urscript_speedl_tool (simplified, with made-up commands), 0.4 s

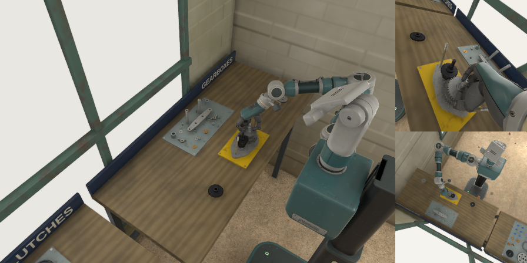R 229 1016 953, 1 98 -21, -100 0 -5, 20, tips 17 22 107, 18 70 108, 7 44 67, -10 41 59, -21 39 54. Base. Camera 1091, 0 73 68, 100 0 0

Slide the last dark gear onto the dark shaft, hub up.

speedl(in_tool([0.010, -0.001, -0.044, 0.00, 0.00, 0.00]), a=5)
rq_move(203)
set_thumb([0.000, 0.000, 0.000])
set_index([0.000, 0.000, 0.000])
set_middle([-0.001, -0.002, 0.013])
set_ring([0.000, 0.000, 0.007])
set_little([0.001, -0.001, 0.011])
set_base([0.000, 0.000, 0.000])
